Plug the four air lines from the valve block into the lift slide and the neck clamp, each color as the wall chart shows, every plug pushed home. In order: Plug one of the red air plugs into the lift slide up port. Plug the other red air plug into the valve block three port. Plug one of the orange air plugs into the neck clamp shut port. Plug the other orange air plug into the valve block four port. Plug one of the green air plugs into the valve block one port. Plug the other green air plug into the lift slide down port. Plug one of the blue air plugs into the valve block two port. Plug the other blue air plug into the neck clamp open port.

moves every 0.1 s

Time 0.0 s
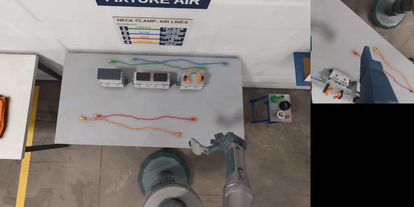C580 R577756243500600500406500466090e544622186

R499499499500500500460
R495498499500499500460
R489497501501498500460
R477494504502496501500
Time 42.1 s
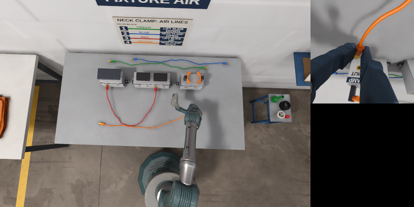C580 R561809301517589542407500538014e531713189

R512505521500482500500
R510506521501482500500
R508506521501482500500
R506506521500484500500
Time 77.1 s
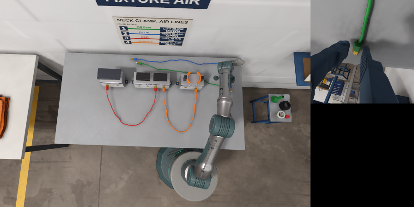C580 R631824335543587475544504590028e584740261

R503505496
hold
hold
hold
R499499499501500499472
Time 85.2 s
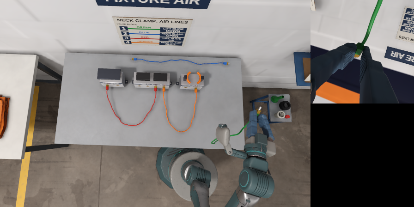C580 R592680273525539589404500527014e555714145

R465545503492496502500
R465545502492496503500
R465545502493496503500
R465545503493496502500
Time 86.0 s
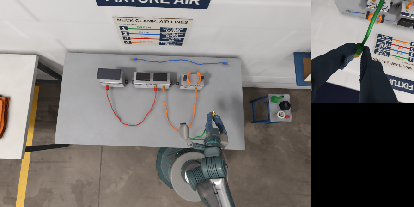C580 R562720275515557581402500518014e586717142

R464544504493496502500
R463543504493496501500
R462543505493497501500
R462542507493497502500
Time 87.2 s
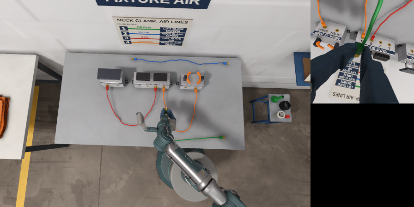C580 R510772288505577564400501507014e573705181

R459533515496498501500
R459533516496498501500
R459533517495497501500
R461533518495497501500
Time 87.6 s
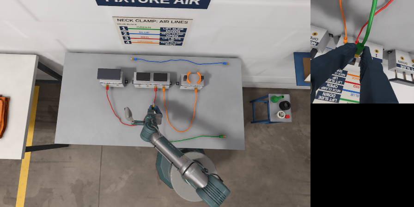C580 R492787294503581558400501504014e557706196

R462533519496498501500
R463533522496498501500
R466533526496497501500
R473532532497497501500
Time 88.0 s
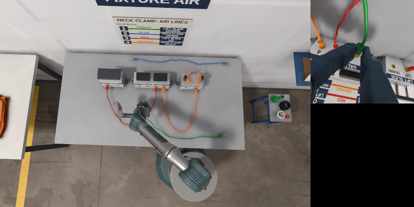C580 R476803304502585552400501501014e540712211

R480528536497498502500
R489521536
R496515532
R500508523
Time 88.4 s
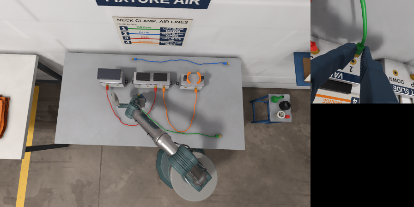C580 R469814318500587550400500499014e531719224

R502503514
R502499506500500500500
hold
hold
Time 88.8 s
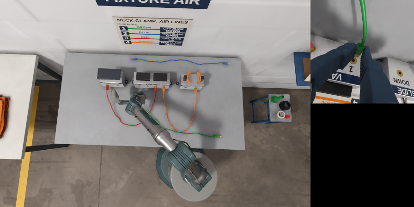C580 R469815322500587550400500499014e530721226

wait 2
R502499500
R503499501
R503498501
hold
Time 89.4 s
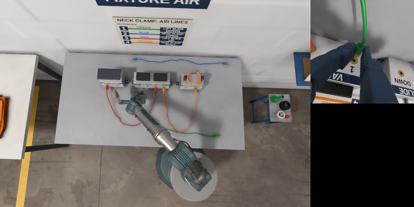C580 R469815322500587550400500499014e530721226

hold
hold
R501499504501500500500
R501499508
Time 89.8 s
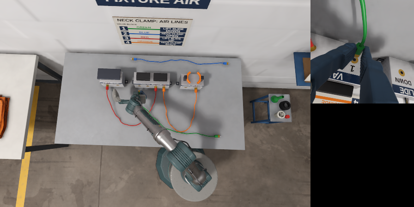C580 R469815324500586550400500499014e530721227

R501499510501500500500
R501499509
R502499508
R502499507
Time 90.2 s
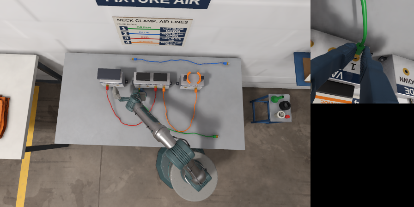C580 R470815327500586551400501499014e529723229

R501498507
R501498508
R502498510
R502498512
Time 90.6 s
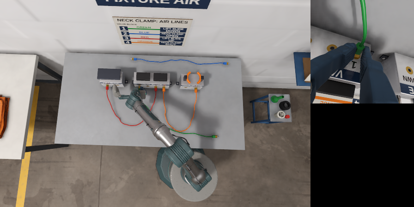C580 R469815330500587550400501499014e528724231

R502498511
R502498510
hold
hold
R501498503
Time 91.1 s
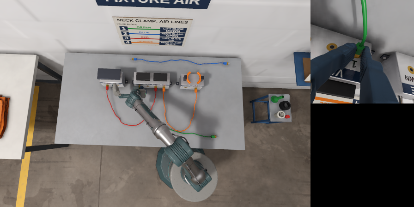C580 R469816331500587549400501500014e528725233

R501498500
R501498498
R502498497
R502498497
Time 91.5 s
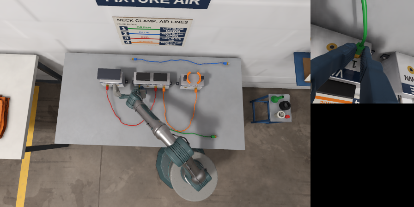C580 R470816331500586551400500499014e528724232

hold
R502497497500500500500
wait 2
R501498499500500500500
hold
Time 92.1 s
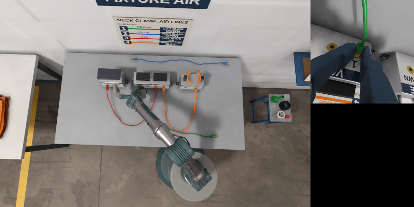C580 R470816331499586551400500498014e529724231

hold
hold
R501499499
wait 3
R501498499500500500510
hold
hold
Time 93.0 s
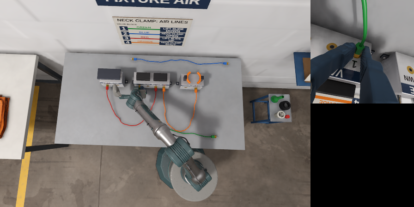C580 R470816331499586551400500498023e529724231

hold
hold
R501495497
R501489492500501500500
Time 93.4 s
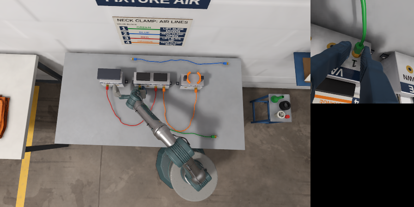C580 R469814331499586551400500498024e529724231

R506482485500503500500
R516477477499506499500
R530479473499511498500
R541487471499515498500
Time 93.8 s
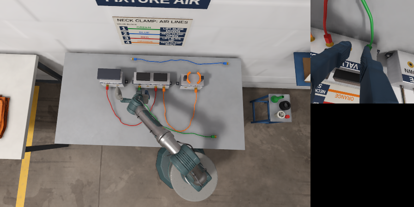C580 R478806321507586550401502510024e534718224

R547495472499517497500
R550498472498517497500
R550500472498517497500
R551500472498518497500
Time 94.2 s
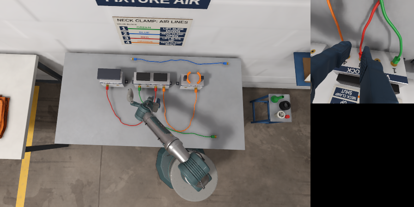C580 R499806309522587545406505535024e542713215

R551500472497518497500
R551499472497518497500
R550499472497518497500
R550499472497518497500
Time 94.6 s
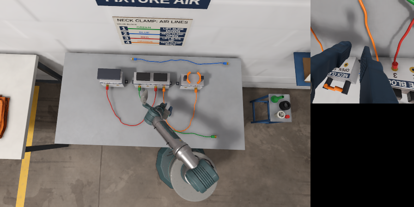C580 R520806298535587534419510557024e550709209

R550499472497517498500
R550499471497517498500
R549500471497518498500
R549500471496518498500
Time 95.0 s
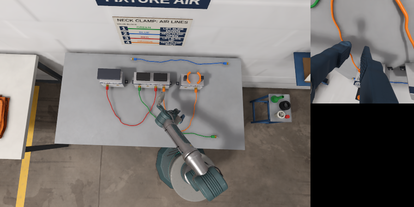C580 R539806288543587523434513574024e558707202

R549500471496518498500
R549500471497518498500
R548500471497518499500
R548501471496518499500
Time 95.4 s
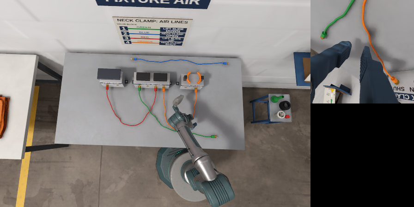C580 R562807274548588505458518589024e564705195

R548502471496517499500
R547503471497517499500
R546504471497517499500
R544506472497517499500
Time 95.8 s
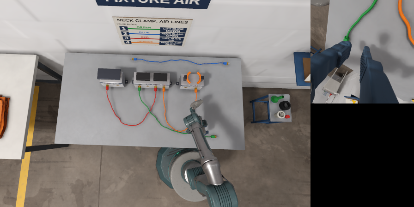C580 R582809263547588489481522596024e567705189

R538509476497515499500
R530513480497513500500
R520514487498509500500
R511511493499506499500
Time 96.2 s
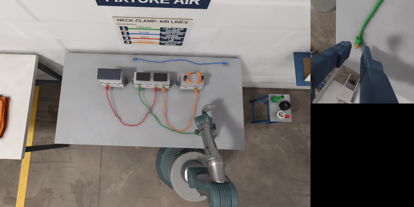C580 R594814256544587478498526597024e567705190

R505506496
hold
hold
R500499499500500500500
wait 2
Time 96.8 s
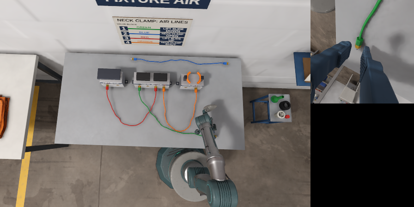C580 R595815255544587477499526597024e567705192

R499500499
R498500499
hold
hold
R501500499500500500504
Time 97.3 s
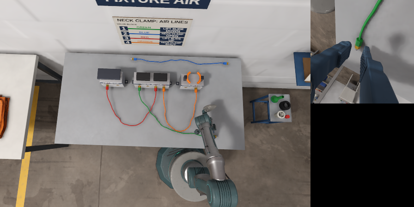C580 R594816255544587477499526597024e567705192

R503503498
R505507497
R507512496
R509515495
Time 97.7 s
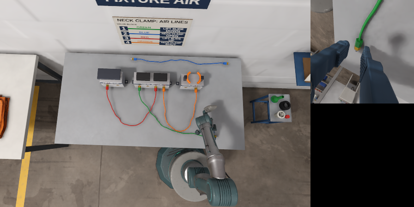C580 R596819254544587477500526597028e567705194

R509515495500499500500
R508514495
R505509496
R503505497
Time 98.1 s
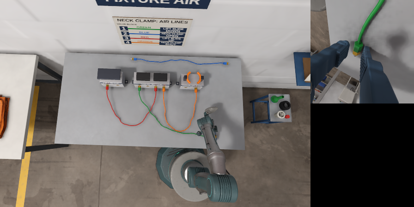C580 R600825253544587477499527596028e568706197

hold
hold
hold
R500499499500500500472
hold
